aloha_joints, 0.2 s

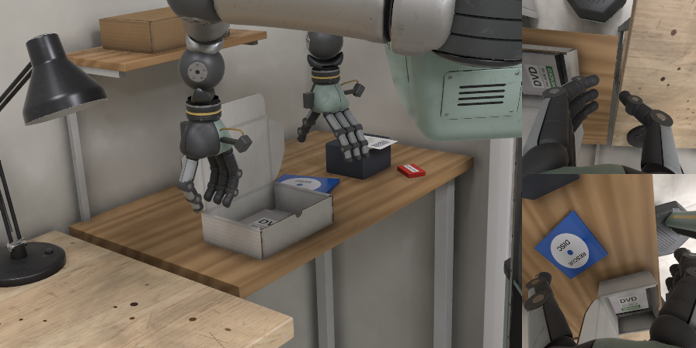R joints 73 119 -95 129 -69 -6 -26, 198 -528 117, 0 0 -100, -58 82 0, 126, tips 0 -93 133, 23 92 135, 0 92 135, -23 92 135. L joints 98 -20 -108 76 -71 10 55, 432 -192 140, 4 -2 -100, 65 76 1, 30, tips 0 24 145, 23 -23 146, 0 -24 147, -23 -23 147. Torso joints 878. Base. Camera 300 1105 616, 3 -95 -32, -100 -1 -6
[1.709, -0.346, -1.878, 1.318, -1.238, 0.171, 0.968, 0.24, 0.000, 0.024, 0.145, 0.023, -0.023, 0.146, 0.000, -0.024, 0.147, -0.023, -0.023, 0.147, 1.279, 2.071, -1.664, 2.258, -1.209, -0.113, -0.456, 1.00, 0.000, -0.093, 0.133, 0.023, 0.092, 0.135, 0.000, 0.092, 0.135, -0.023, 0.092, 0.135, 0.878, 0.000, 0.000, 0.000]

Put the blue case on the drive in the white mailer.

[1.710, -0.346, -1.878, 1.317, -1.239, 0.172, 0.967, 0.24, 0.000, 0.024, 0.145, 0.023, -0.023, 0.146, 0.000, -0.024, 0.147, -0.023, -0.023, 0.147, 1.242, 2.039, -1.634, 2.139, -1.189, -0.066, -0.828, 1.00, 0.000, -0.093, 0.134, 0.023, 0.092, 0.135, 0.000, 0.092, 0.135, -0.023, 0.091, 0.135, 0.878, 0.000, 0.000, 0.000]
